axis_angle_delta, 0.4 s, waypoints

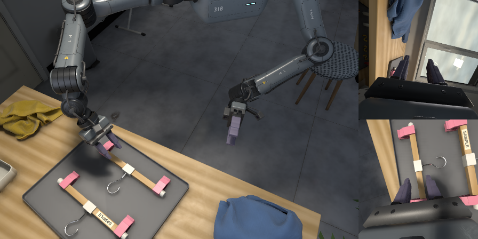R 483 -570 857, 37 32 -87, 65 -76 0, 40. L 558 -160 894, 88 -47 0, 2 3 100, 46. Camera 985 -420 1630, -59 11 -80, 23 97 -3

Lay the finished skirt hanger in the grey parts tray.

right position: -1.1 -0.9 4.7
left position: 0.0 0.0 0.0
